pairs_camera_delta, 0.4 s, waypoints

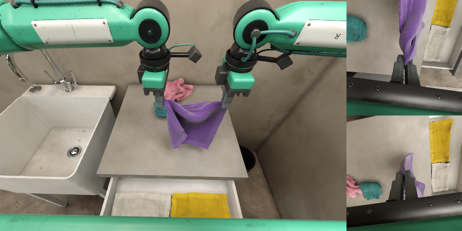R 155 -37 441, 1 66 75, -2 75 -66, 5. L -39 -40 441, 1 66 76, -10 75 -65, 4. Base. Camera 1459, 0 -66 -75

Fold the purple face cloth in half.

R: position x=+2 y=-1 z=+0 rotation rx=+0.0 ry=+0.1 rz=+0.1 grip=-1 | L: position x=-2 y=-1 z=+0 rotation rx=+1.8 ry=+13.6 rz=+10.0 grip=-4 | base forward=+0 left=+0 turn_left=+0.0
